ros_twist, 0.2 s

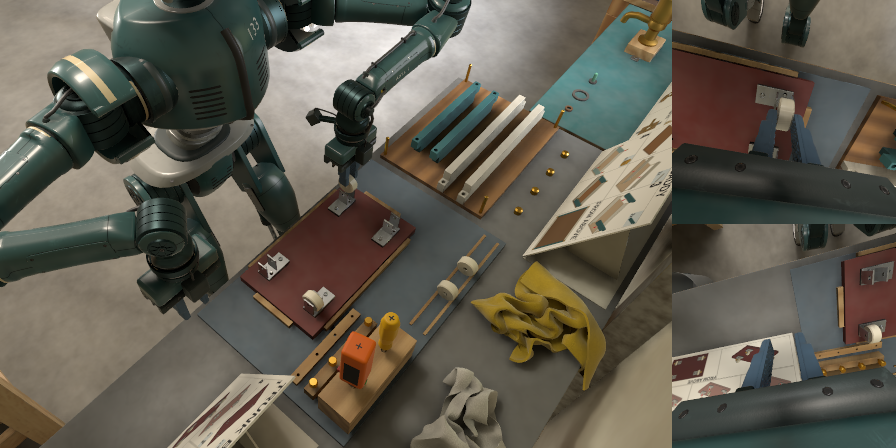R 335 -303 199, 0 -1 -100, -2 100 -1, 28. L 296 132 113, -1 0 -100, -1 100 0, 19. Base. Camera 754 -457 963, -37 45 -81, 75 66 2

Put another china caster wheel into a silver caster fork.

right_twist: {linear: {x: 0.000, y: 0.000, z: 0.000}, angular: {x: 0.00, y: 0.00, z: 0.00}}
right_gripper: {position: 0.028}
left_twist: {linear: {x: 0.002, y: -0.003, z: -0.057}, angular: {x: 0.00, y: 0.00, z: 0.00}}
left_gripper: {position: 0.015}
cmd_vel: {linear: {x: 0.000, y: 0.000}, angular: {z: 0.00}}
